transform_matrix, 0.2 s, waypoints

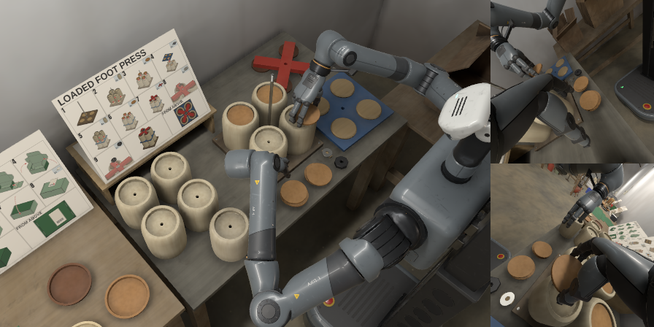R 510 -60 230, 0 1 -100, -5 100 1, 79, tips 17 0 124, 28 96 125, 6 96 125, -13 42 56. L 427 188 198, 0 0 -100, 5 100 0, 94, tips 17 9 123, 29 -101 125, 6 -103 124, -13 -40 67. Base. Camera 0 740 1399, 37 -38 -84, -72 -70 0
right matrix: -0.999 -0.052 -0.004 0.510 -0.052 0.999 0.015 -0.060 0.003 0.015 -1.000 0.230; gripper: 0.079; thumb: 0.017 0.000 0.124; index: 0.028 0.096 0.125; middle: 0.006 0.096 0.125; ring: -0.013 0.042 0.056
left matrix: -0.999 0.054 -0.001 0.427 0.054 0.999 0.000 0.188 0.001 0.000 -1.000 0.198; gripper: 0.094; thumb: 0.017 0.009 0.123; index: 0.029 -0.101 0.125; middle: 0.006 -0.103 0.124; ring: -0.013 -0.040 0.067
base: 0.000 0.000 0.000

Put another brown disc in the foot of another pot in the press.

right matrix: -0.999 -0.051 0.001 0.537 -0.051 0.999 0.014 -0.070 -0.001 0.014 -1.000 0.214; gripper: 0.064; thumb: 0.018 0.015 0.125; index: 0.028 0.089 0.126; middle: 0.006 0.087 0.125
left index: 0.029 -0.103 0.125; middle: 0.006 -0.102 0.124; ring: -0.013 -0.040 0.066
